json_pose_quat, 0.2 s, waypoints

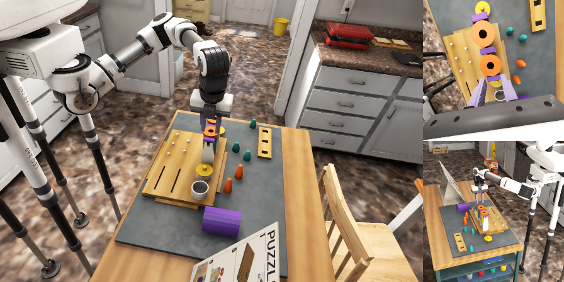R 672 -15 196, 1 13 -99, 100 0 1, 32. Base. Camera 748 -619 672, -9 75 -66, 98 17 7
{"arm": {"position": [0.672, -0.015, 0.196], "rotation": [0.044, -0.706, -0.705, -0.049], "gripper": 0.032}, "base": [0.000, 0.000, 0.000]}

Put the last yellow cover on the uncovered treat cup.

{"arm": {"position": [0.674, 0.081, 0.204], "rotation": [0.026, -0.707, -0.706, -0.025]}}
